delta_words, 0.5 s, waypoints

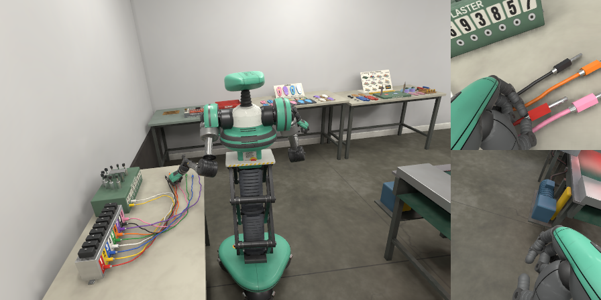R 496 733 1861, -9 94 32, 99 12 -8, 7, tips 18 31 106, 18 63 108, 6 43 74, -10 40 66, -22 39 60. L -434 948 1632, -7 94 33, 98 0 21, 0, tips 18 -38 105, 19 -57 107, 6 -43 71, -10 -40 63, -22 -40 57. Base. Camera 1766, -4 40 91, 100 9 0

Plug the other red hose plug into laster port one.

R left 1 open 1t500500501i500500500m500500500r500500499l500500500 L up 41 tipaway 0 open 1t501488494i502512494m500500498r500500499l500499498 B500500500
